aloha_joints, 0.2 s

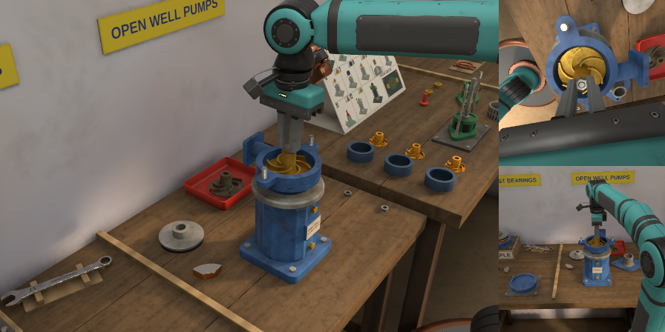R joints 6 -13 107 0 85 109, 524 -48 1008, 0 0 -100, 91 -42 0, 16. Camera 348 779 1480, 25 -81 -53, -96 -29 -1
[0.104, -0.222, 1.870, 0.000, 1.490, 1.905, 0.15]

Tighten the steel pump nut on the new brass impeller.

[0.102, -0.221, 1.869, 0.000, 1.491, 2.501, 0.00]
